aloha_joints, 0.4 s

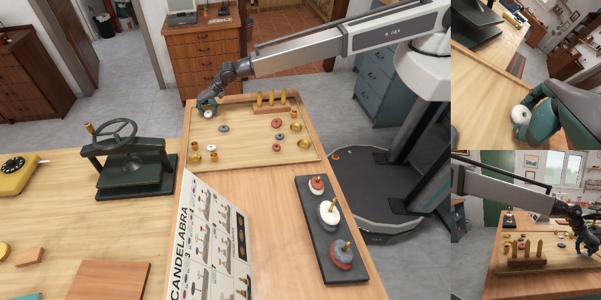R joints -8 78 303 -10 -41 16, 920 123 831, 0 0 -100, 100 -5 0, 33, tips 16 20 122, 24 68 123, 7 68 122, -8 30 73, -17 30 63. Torso joints 697. Base. Camera 633 1006 1532, 17 -67 -72, -98 -15 -9
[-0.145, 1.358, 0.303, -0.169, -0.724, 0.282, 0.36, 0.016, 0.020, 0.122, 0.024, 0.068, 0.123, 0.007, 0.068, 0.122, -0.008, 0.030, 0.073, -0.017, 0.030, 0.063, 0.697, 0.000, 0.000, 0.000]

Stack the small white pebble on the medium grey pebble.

[-0.235, 1.394, 0.272, -0.217, -0.779, 0.363, 0.20, 0.018, 0.045, 0.114, 0.022, 0.054, 0.120, 0.006, 0.056, 0.118, -0.008, 0.028, 0.066, -0.016, 0.030, 0.059, 0.697, 0.000, 0.000, 0.000]
